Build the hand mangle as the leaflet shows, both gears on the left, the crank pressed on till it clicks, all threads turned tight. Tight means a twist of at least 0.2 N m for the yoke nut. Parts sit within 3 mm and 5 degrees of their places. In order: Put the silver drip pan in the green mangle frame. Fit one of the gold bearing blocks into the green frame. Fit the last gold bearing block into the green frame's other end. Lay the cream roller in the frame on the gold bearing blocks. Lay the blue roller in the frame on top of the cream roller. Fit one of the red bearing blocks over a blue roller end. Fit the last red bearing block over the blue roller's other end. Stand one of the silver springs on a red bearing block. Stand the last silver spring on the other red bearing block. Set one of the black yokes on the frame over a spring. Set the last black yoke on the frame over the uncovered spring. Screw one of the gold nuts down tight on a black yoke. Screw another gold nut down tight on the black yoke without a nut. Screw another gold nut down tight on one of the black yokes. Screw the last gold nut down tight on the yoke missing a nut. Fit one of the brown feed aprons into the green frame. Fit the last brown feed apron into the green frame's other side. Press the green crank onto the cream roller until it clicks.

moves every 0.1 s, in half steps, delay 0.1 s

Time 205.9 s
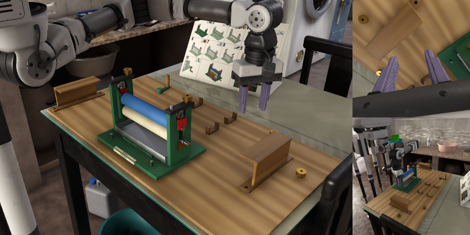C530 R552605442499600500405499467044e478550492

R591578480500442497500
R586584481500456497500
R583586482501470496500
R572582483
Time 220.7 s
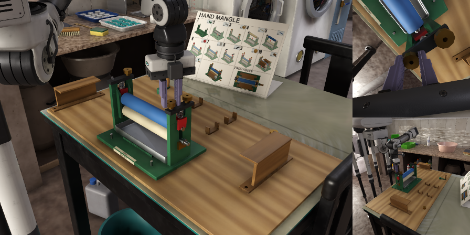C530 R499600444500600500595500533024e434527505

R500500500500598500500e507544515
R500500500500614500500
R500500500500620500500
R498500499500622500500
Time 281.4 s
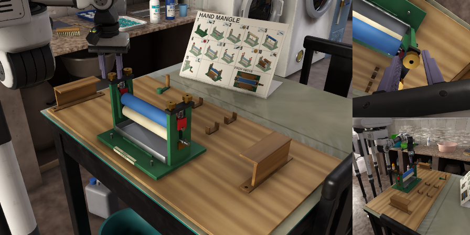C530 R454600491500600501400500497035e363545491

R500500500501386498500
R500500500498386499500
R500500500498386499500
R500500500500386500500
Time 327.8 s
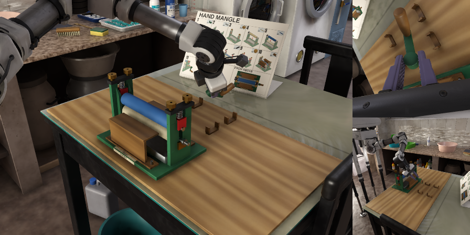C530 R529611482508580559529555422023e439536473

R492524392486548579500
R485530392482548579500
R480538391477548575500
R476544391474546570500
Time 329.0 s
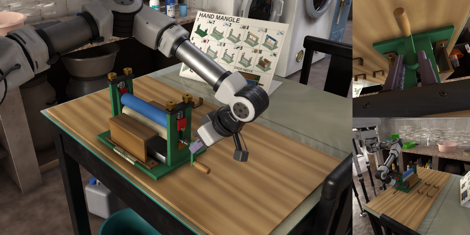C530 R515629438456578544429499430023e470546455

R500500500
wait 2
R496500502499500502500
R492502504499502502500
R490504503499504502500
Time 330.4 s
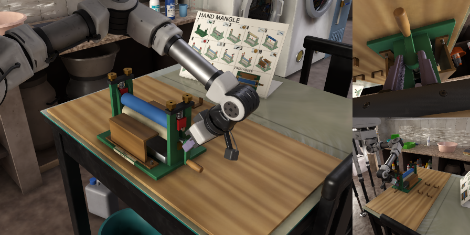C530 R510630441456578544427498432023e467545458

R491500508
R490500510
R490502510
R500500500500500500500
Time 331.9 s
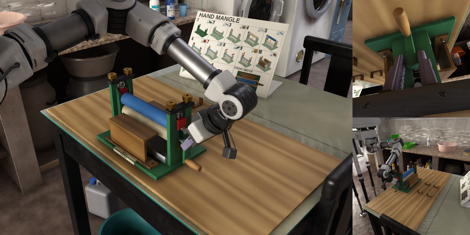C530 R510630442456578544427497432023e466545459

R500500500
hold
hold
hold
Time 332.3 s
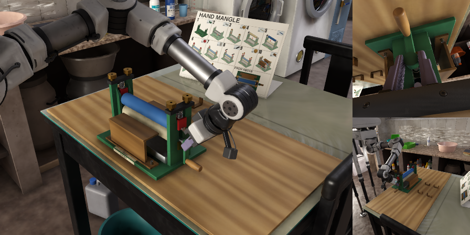C530 R510630442456578544427497432023e466545459

hold
hold
R500502500500500500515
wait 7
R505488494
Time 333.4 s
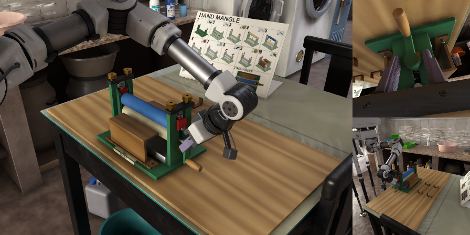C530 R510630442456578544427497432038e466545459

R513472485
R523452479
R525436476
R517422483
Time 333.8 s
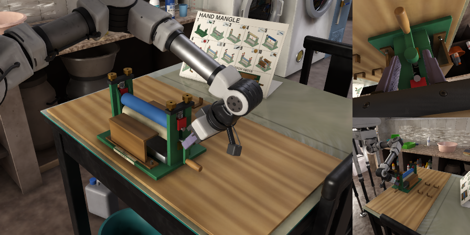C530 R512624439456578544427497432038e467542457

R507420490
R501436498
R500456500
R500478500500500500500
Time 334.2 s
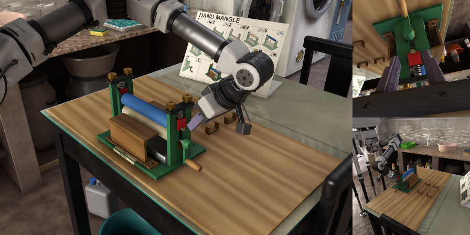C530 R515609437456578544427497432038e467534455

hold
hold
hold
hold
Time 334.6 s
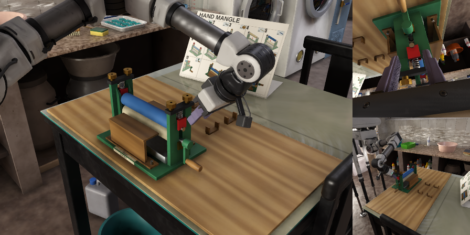C530 R515606437456579544427497432038e466533455

hold
hold
hold
hold
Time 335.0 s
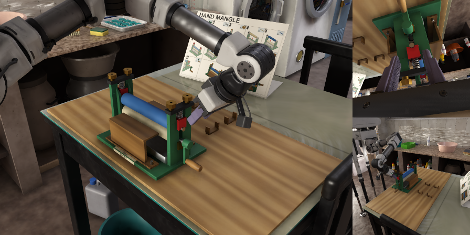C530 R515606437456578544427497432038e466533455

hold
hold
hold
hold
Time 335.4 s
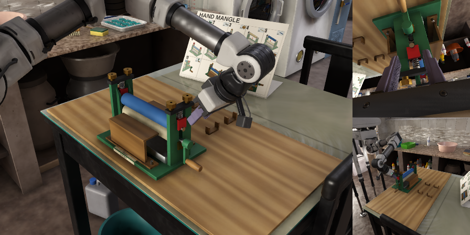C530 R515606437456578544427497432038e466533455

done
